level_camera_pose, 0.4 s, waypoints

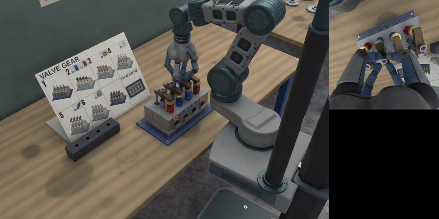R 57 803 1096, 0 100 0, -94 0 34, 25, tips 0 -22 157, 22 0 158, 0 22 157, -22 0 158. Base. Camera 996, -1 67 75, 100 1 0
R514701524500600500406500534025t500500500i500500500m500500500r500500500 B500500500

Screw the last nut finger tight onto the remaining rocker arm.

R514701524500600500406500535019t500505500i494500500m500495500r505500500
